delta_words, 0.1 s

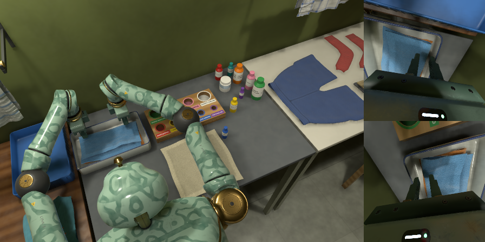R -278 896 696, -2 100 7, 39 7 -92, 25. L -437 895 631, -3 100 6, -38 -7 92, 25. Base. Camera 967, -3 80 60, 100 4 0

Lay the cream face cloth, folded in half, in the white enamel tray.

R up 17 away 1 tipaway 2 tipleft 1 L left 1 up 17 tipaway 2 tipleft 1 B500500500
